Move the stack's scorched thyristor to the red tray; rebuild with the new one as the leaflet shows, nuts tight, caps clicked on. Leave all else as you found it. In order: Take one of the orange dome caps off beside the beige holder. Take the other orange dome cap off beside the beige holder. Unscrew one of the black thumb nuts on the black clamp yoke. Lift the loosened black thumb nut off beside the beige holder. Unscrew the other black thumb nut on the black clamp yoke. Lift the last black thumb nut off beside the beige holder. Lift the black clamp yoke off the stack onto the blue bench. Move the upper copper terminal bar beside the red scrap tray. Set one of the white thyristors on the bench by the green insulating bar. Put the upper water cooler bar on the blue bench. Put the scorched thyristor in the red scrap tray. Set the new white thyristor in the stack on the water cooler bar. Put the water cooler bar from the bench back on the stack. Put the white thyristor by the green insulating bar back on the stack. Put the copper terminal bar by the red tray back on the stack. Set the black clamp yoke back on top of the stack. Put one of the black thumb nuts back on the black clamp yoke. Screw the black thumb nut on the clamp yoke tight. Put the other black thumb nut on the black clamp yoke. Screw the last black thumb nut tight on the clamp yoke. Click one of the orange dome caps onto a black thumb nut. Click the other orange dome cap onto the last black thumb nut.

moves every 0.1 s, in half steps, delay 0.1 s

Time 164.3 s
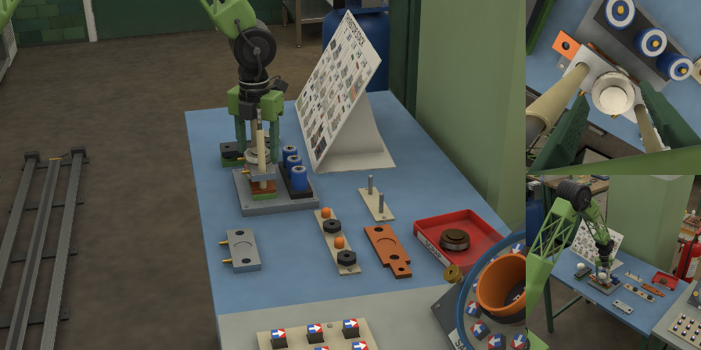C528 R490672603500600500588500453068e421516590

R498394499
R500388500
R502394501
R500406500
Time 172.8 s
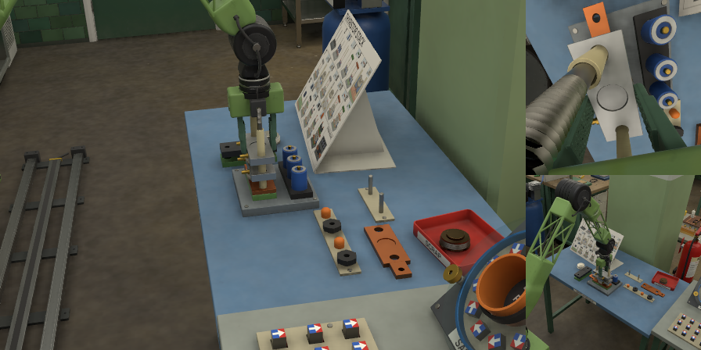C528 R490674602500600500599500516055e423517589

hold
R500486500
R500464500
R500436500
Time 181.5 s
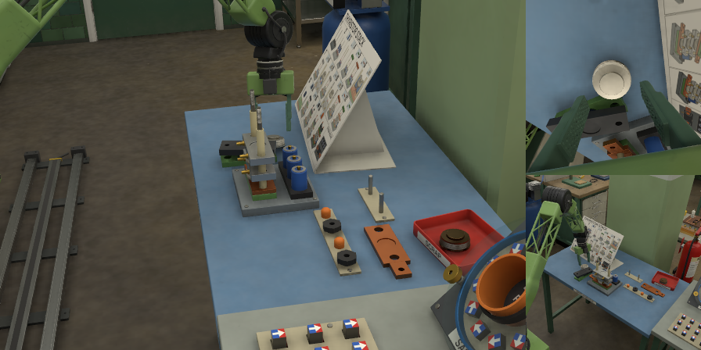C528 R497690660500598479600499496068e430541635

R499544502
R500532500
R500516500
hold
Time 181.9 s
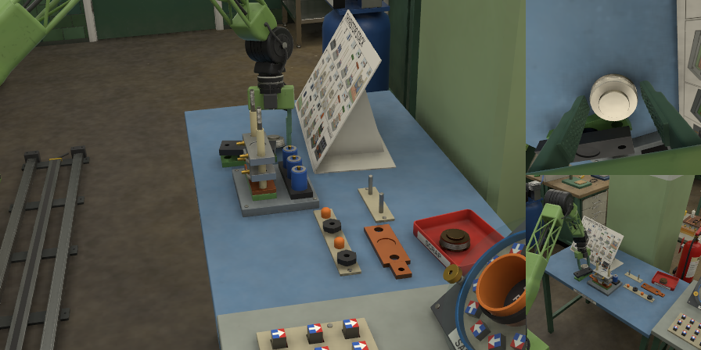C528 R497699660500598479600499496068e434547638

hold
hold
R500500500502500501460
R500500500502500501460
R501500498500500500460
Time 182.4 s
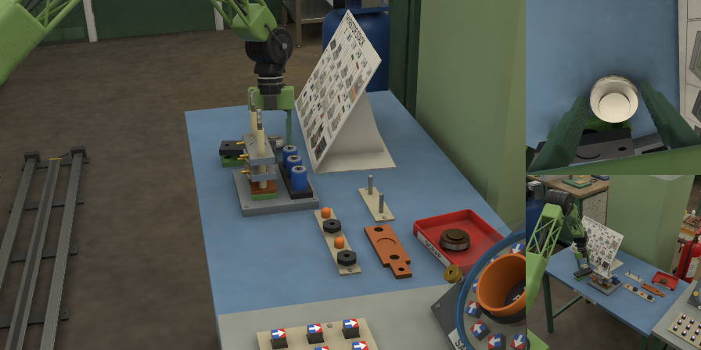C528 R497699661499598479600500496068e434547638

hold
R500500500500500500460
R500500500500500500460
R500500500500500500490
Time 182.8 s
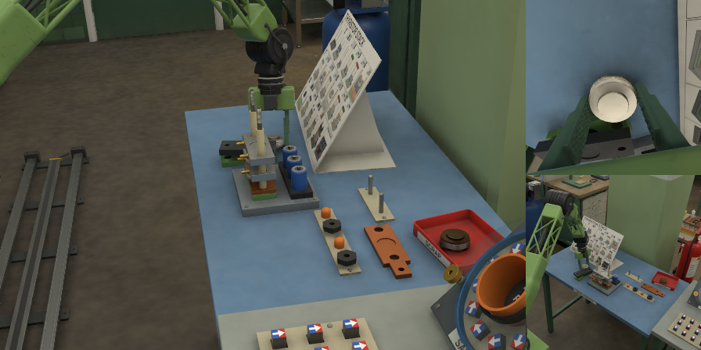C528 R497699660499598479600500496055e434547638

R500500500500500500490
R500496500500500500490
R500478500
R500452500503504500500
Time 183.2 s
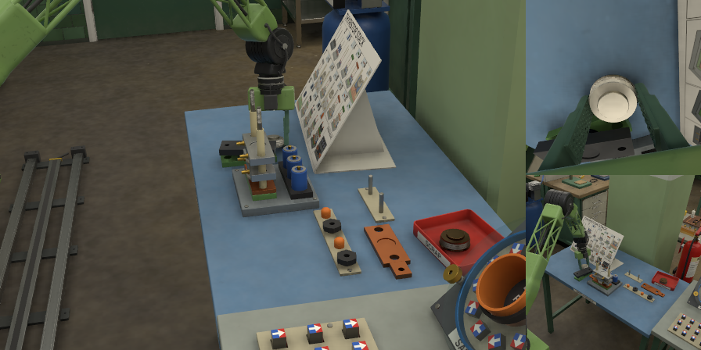C528 R497698660499598479600500496055e434546637

R498424496504508498500
R497406490506512499500
R497398483507514500500
R498400472507514500500
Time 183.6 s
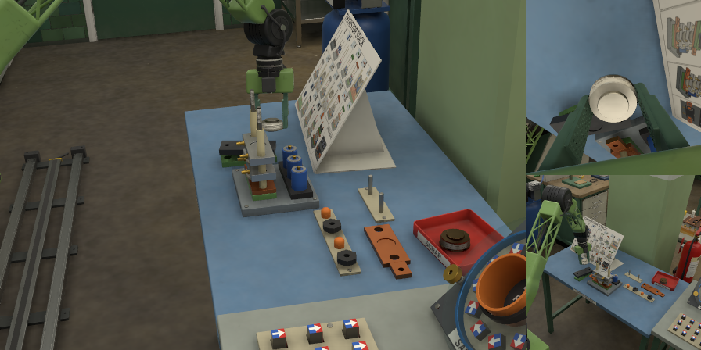C528 R496681659499598483599499489055e426533630

R496404460506514499500
R493408451506514499500
R492414443507514500500
R492420435507514500500
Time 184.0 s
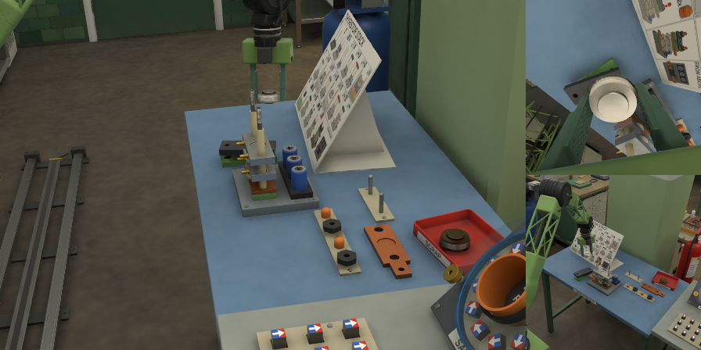C528 R495661650498599488598499479055e417520618

R492428428506514499500
R491432423506514499500
R490440417506514499500
R488446413506514499500
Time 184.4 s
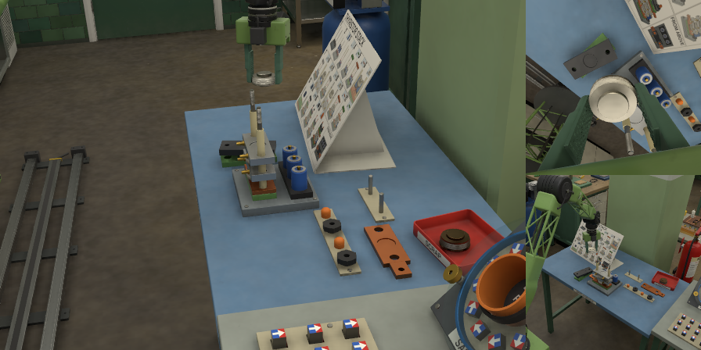C528 R493646634498600493595500468055e409510604

R490454410507514497500
R490462407507514497500
R489474409506512499500
R489488419504512498500
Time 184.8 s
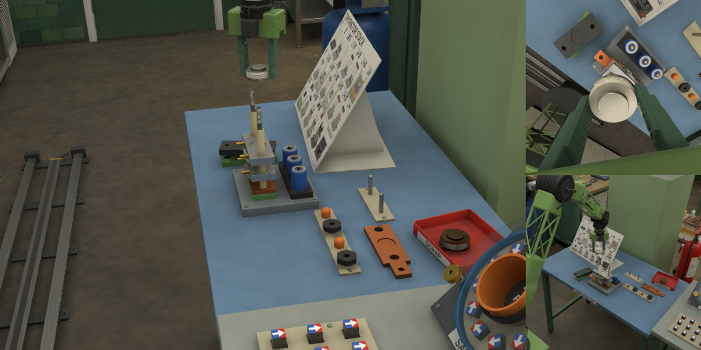C528 R491637616499600498591500459055e403504593

R494508442
R496528468501506498500
R501558488
R500576497
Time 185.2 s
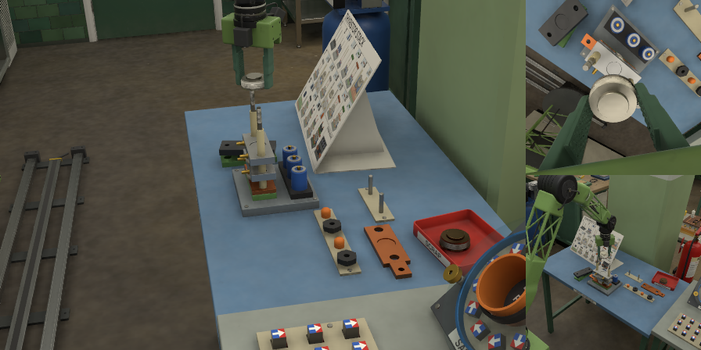C528 R490641603500600501588500453055e404504586

R500586500
R500584500
R500568500
R499548502
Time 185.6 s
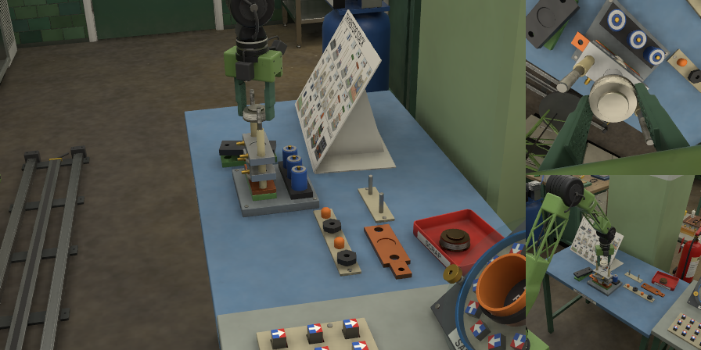C528 R490659603500600500588500453055e414511588

R497524500
hold
hold
hold
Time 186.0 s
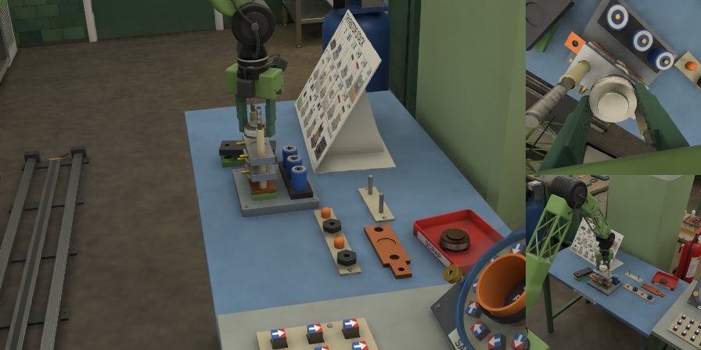C528 R490664603500600500588500453055e416512589

R502514501
R500530500499500502500
R500532500
R500522500
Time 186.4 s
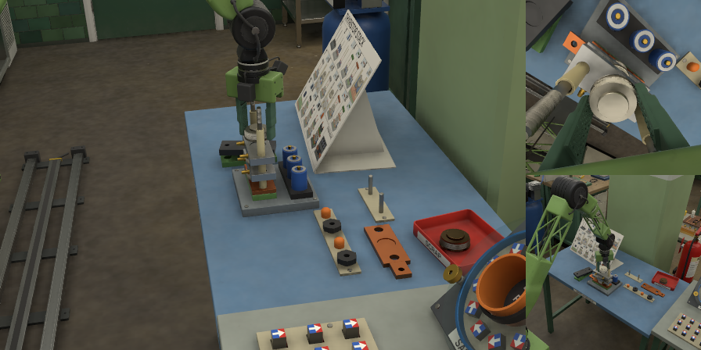C528 R490667603500600500588500453055e418514589

R500510500
hold
hold
R500502500500498500513
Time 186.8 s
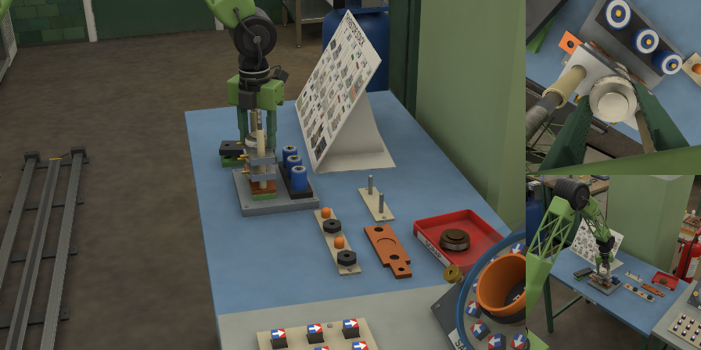C528 R490670603500600500588500453055e420516590

hold
R500500500500500500500
hold
R500498500
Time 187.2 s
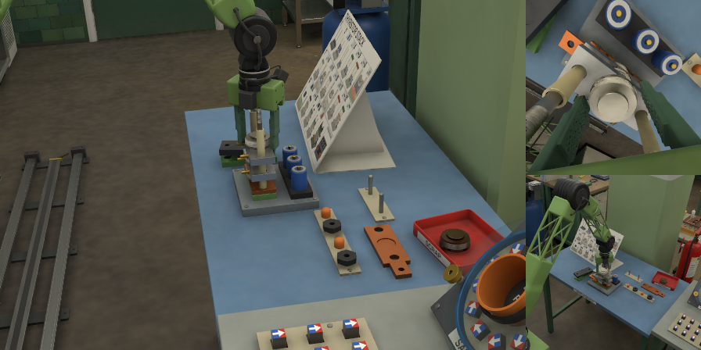C528 R490670603500600500589500454068e420516590

R500478500
R500454500
R500426500
R500408500
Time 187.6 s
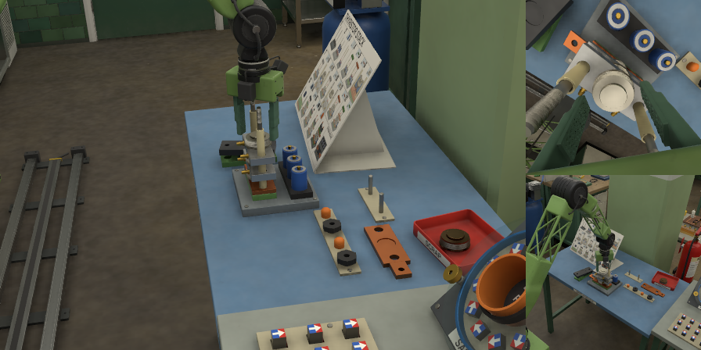C528 R490661603500600500589500454068e415511588

R497398500
R500400500
R505418496500498500500
R514438488500494500500
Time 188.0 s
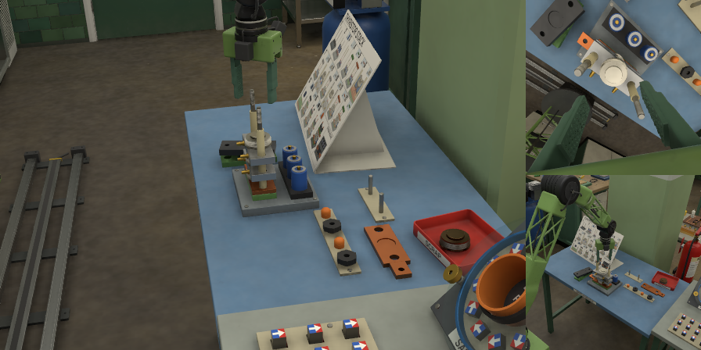C528 R490640603500600500589500454068e403503586

R531468470500490500500
R549490451500488500500
R561512438500486500500
R567526432500482500500
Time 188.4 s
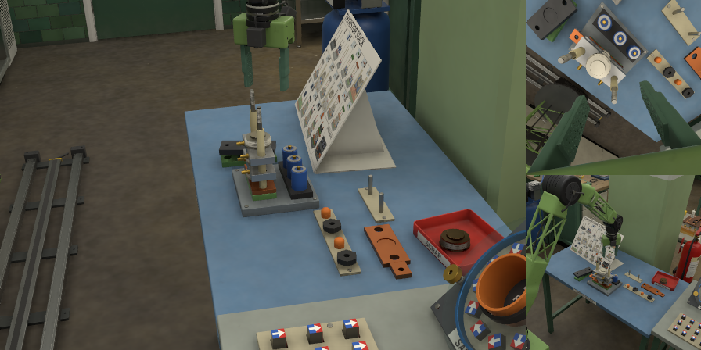C528 R498636595500600500592500461068e404504583

R571538430500482500500
R570542429500482500500
R567546432500482500500
R566550434498482499500
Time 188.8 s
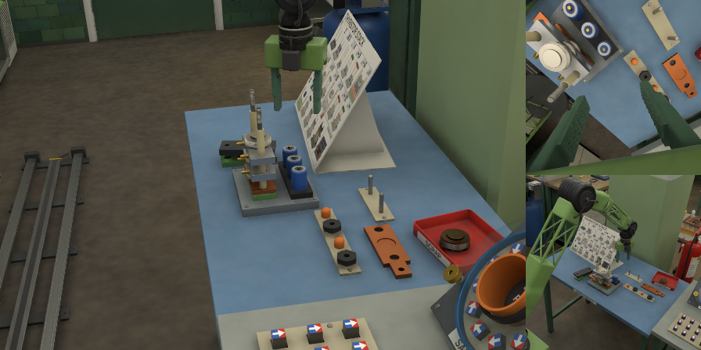C528 R512644580499600500597501474068e417512576

R566552434498482499500
R565552436501482498500
R562556436501482498500
R561558438498482499500
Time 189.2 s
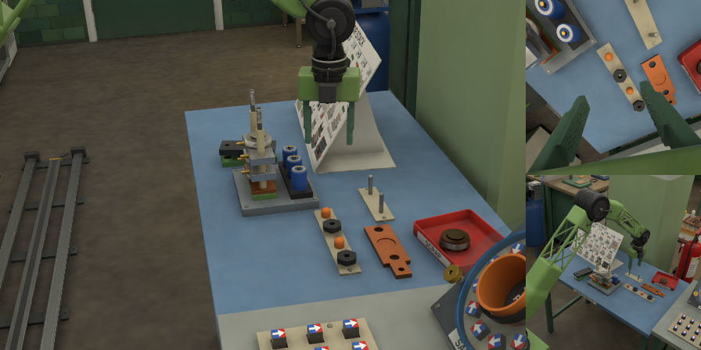C528 R527655566499600501599501488068e432524568

R561560441498482499500
R561564441498482499500
R557566440500484497500
R554570445501482498500
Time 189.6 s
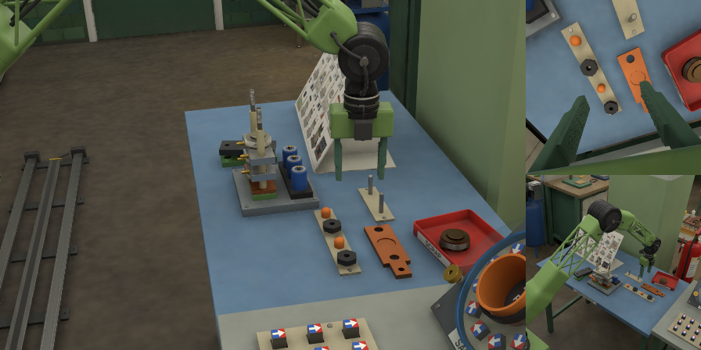C528 R540669553499600500600501501068e445537561

R550574450500482500500
R544576458498484499500
R527562472498488499500
R513544485501492498500
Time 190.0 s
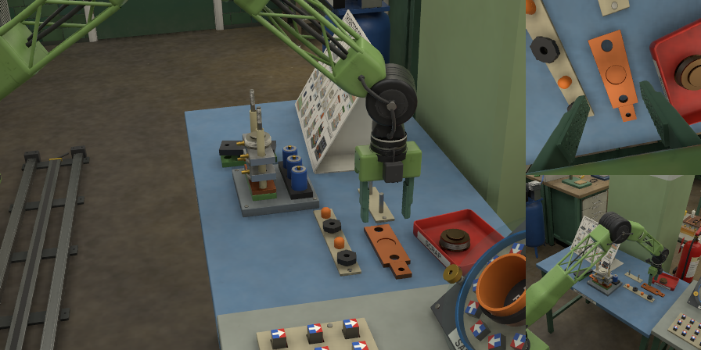C528 R551686542499600500599501515068e458555553

R505524496501496498500
hold
hold
R500500500
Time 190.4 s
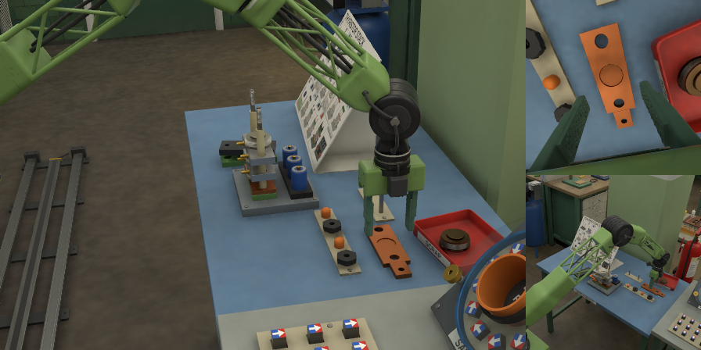C528 R551689542500600500599500516068e459557552

R500504500500500500492
R500514500
R500528500498500499500
R502540501
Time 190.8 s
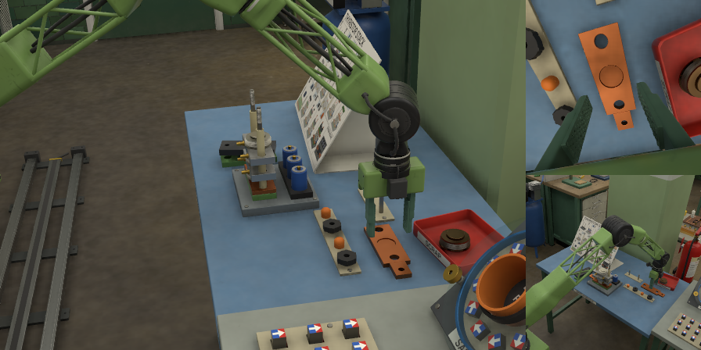C528 R551691541500600500599500516060e459558552

R500544503
R500538500
R498528499
R498514499
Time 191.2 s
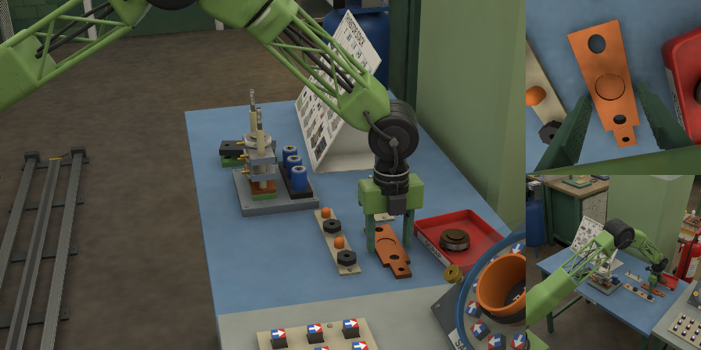C528 R551700542500600500599500516060e462562552

R500504500
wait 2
R500500500500500500460
R500500500500500500460
R500500500500500500460
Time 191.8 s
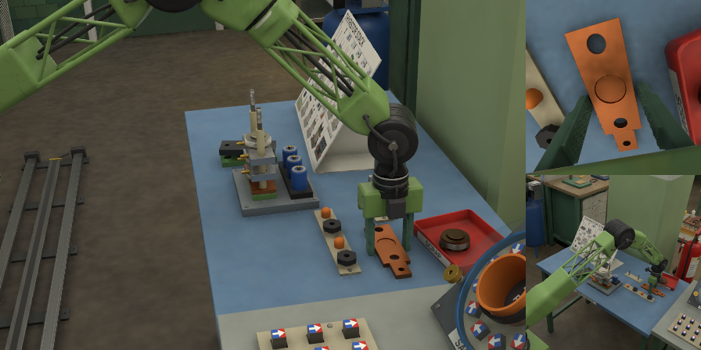C528 R551701542500600500599500516059e463563552

R500500500500500500460
R500500500500500500490
R500500500500500500490
R500496500500500500490
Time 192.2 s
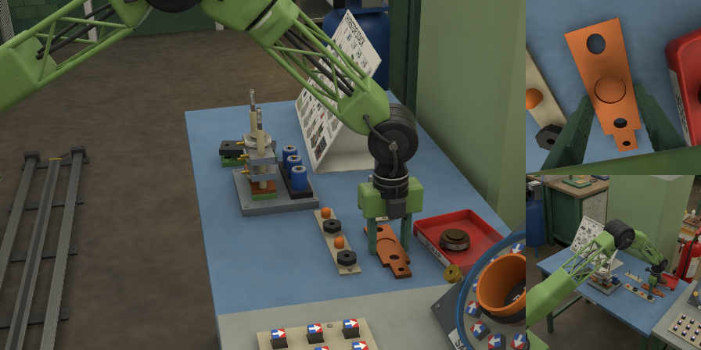C528 R551701542500600500599500516052e463563552

R499476502
R497452505
R485424514
R473408525
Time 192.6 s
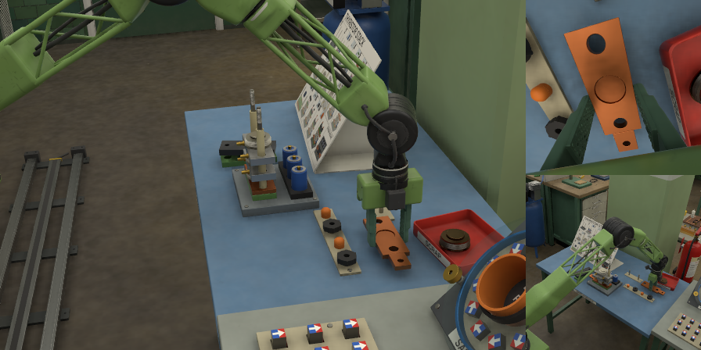C528 R550692543500600500599500516052e459557553

R461402538
R451410546
R447420551
R444424556
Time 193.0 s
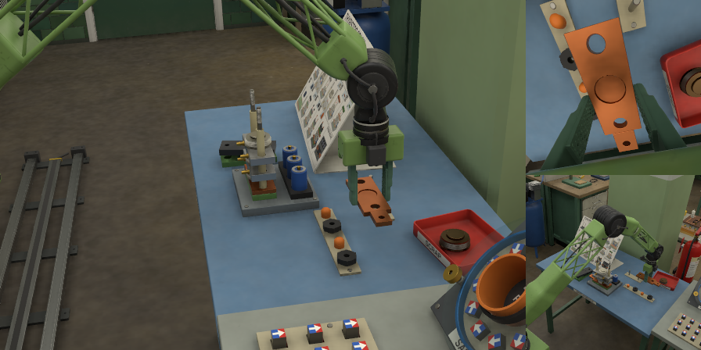C528 R542676551500600500599500516052e451545558

R441428556
R439430559
R437432561
R436436563
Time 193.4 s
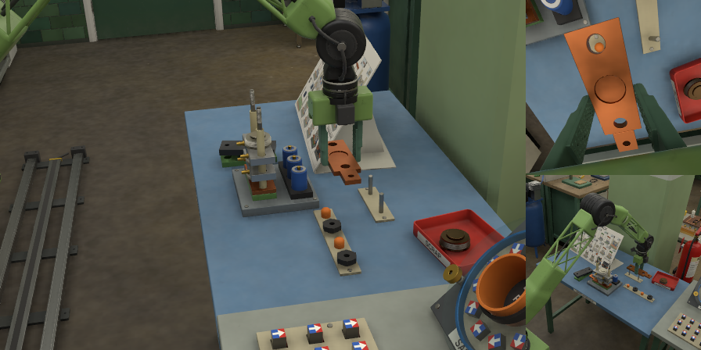C528 R527659565500600500599500516052e434526567

R435440562
R433442563
R432444565
R431446566
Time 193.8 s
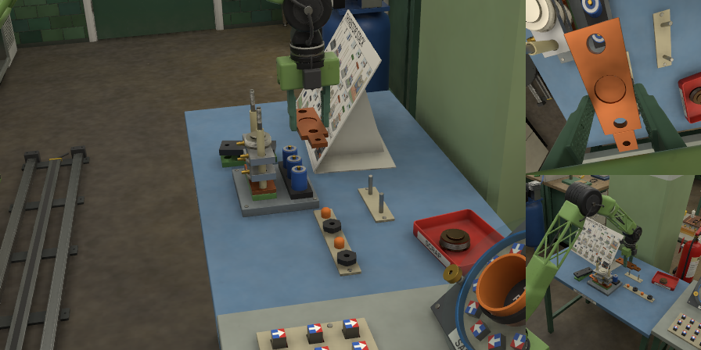C528 R514648577500600500599500516052e424517572

R430448568
R430454568
R431464566
R436474560
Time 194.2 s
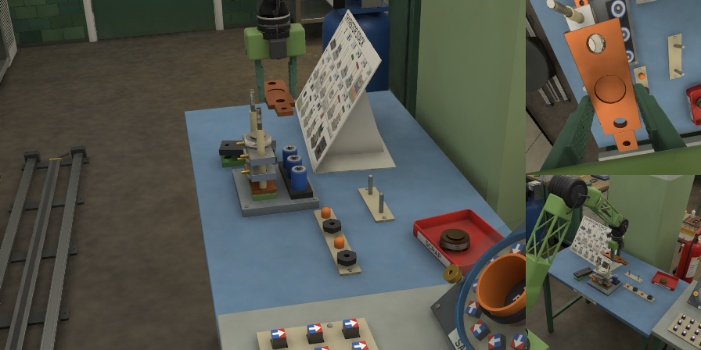C528 R499639591500600500599500516052e409507580

R453492545
R472508526
R489510512
hold
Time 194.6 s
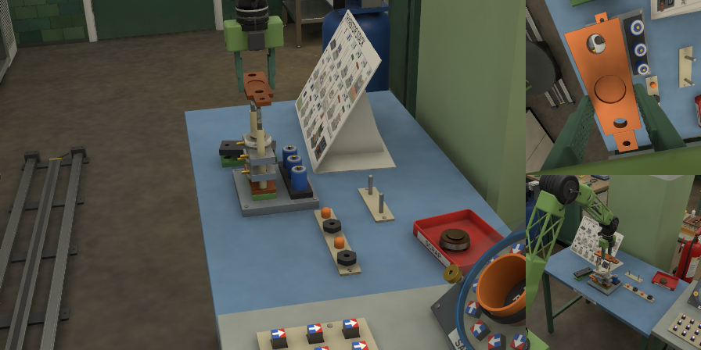C528 R490638600500600500599500516052e402502584

R500496500
hold
R500500500
R499516502
R499534502
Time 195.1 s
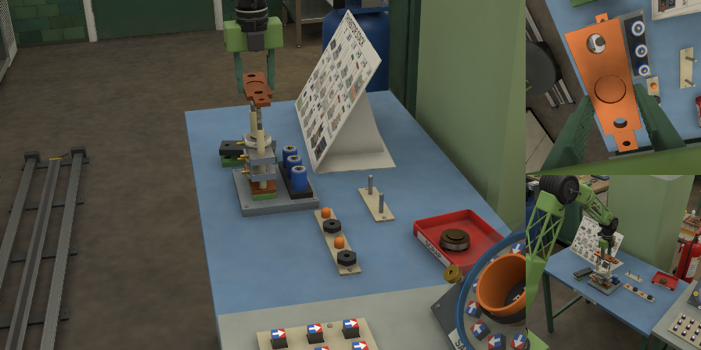C528 R490639600500600500599500516052e402503584

R498554499
R498562499
R500556500
R500542500
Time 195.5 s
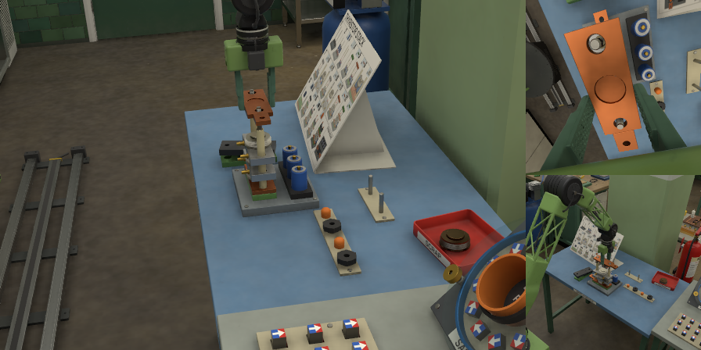C528 R490652600500600500599500516052e410508586

R500532500
R500530500
R497528500
R498528499
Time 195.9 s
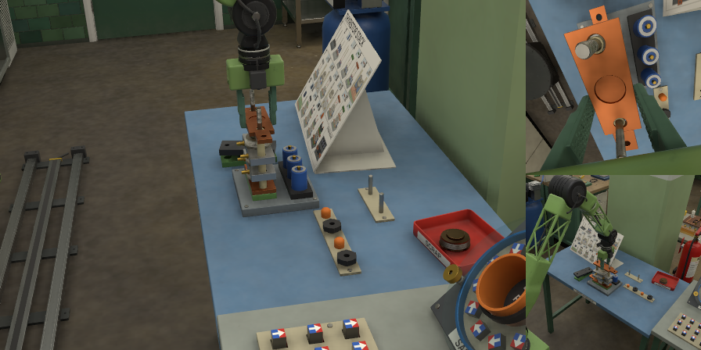C528 R490660600500600500599500516052e415511587

R500524500
R500518500
R500508500
hold
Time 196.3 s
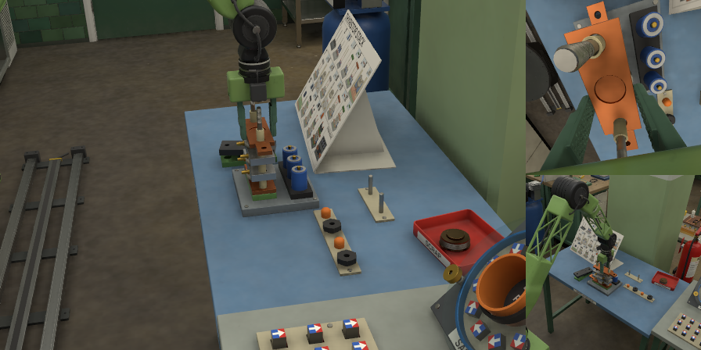C528 R490665600500600500599500516052e417513587

hold
R500502500500502500510
R500502500500502500508
hold
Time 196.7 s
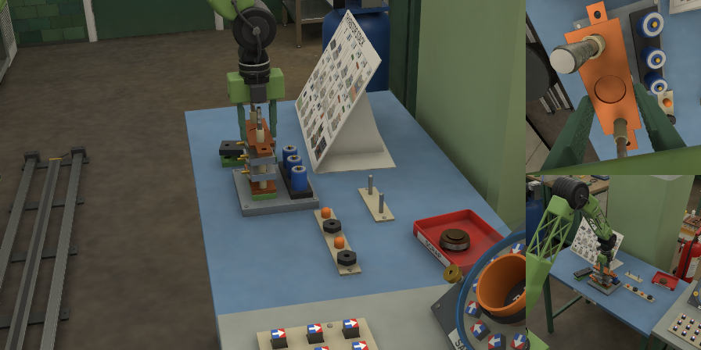C528 R490665600500600500599500516054e417513587

hold
R500496500
R500476500
R500450500
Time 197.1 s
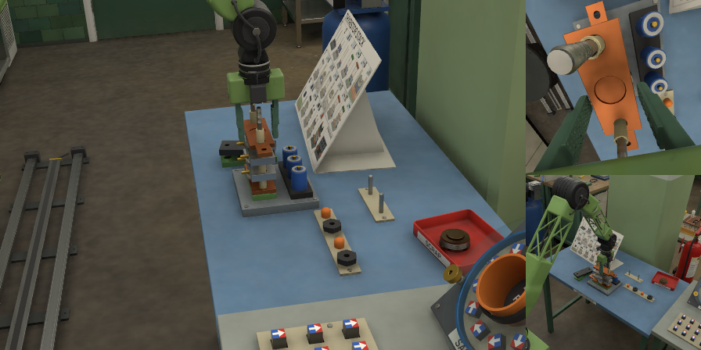C528 R490665600500600500599500516060e416512587

R500420500
R500402500
R499402502500502500500
R499416504500508500500
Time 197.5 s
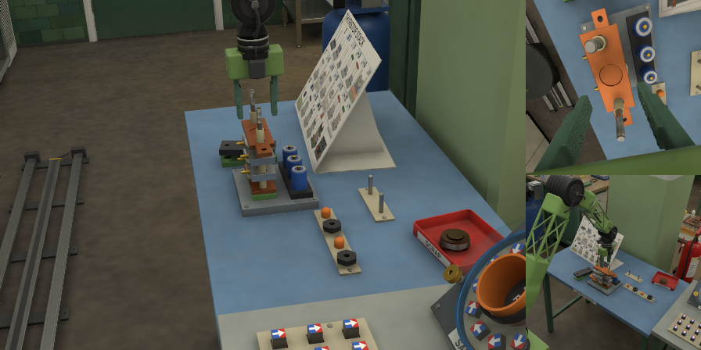C528 R490650600500600500599500516060e408506585

R496442519502520501500
R492464536502530501500
R490484549500536500500
R489494554500538500500
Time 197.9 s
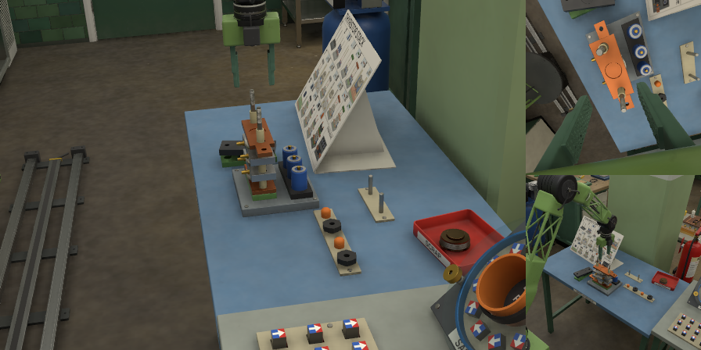C528 R489635605500600500600500498060e399501587

R491502555500538500500
R490510556500538500500
R488516555500538500500
R488520552500538500500
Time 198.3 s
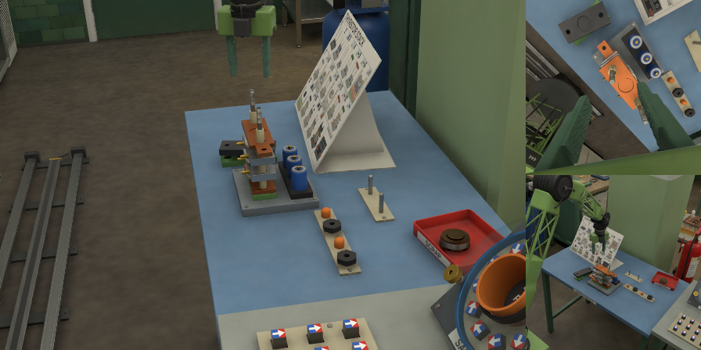C528 R487636617500600500595500470060e399502593

R490524549500538500500
R491528547502538501500
R490532545502538501500
R490536542500538500500
